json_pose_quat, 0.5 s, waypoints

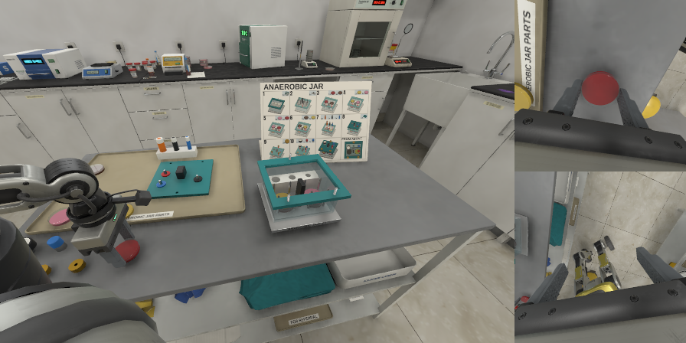R 330 -249 360, 0 0 -100, -29 -96 0, 110. L 169 434 30, -1 0 -100, -75 -67 1, 57. Base. Camera 114 43 451, 68 39 -62, 50 -86 0
{"right": {"position": [0.330, -0.249, 0.360], "rotation": [0.000, -0.989, 0.148, -0.001], "gripper": 0.110}, "left": {"position": [0.169, 0.434, 0.030], "rotation": [0.002, 0.912, -0.409, -0.004], "gripper": 0.057}, "base": [0.000, 0.000, 0.000]}

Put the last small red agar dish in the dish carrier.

{"left": {"position": [0.311, 0.337, 0.109], "rotation": [0.001, 0.912, -0.409, -0.003], "gripper": 0.054}}
